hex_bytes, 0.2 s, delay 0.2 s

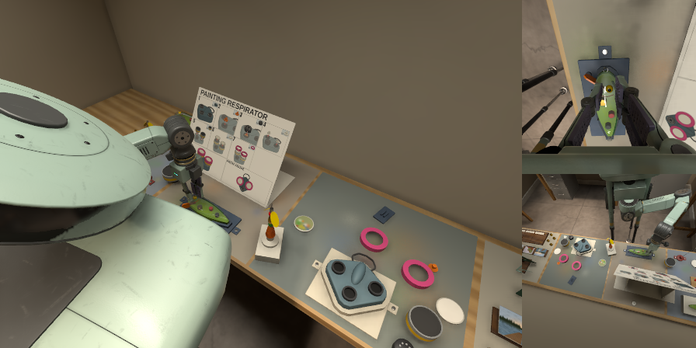R -219 668 628, 0 100 0, 60 0 80, 21. Base. Camera 1568, 0 68 74, 100 -1 0

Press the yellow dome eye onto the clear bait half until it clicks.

80080079C7FF81B7FFCBA800800800
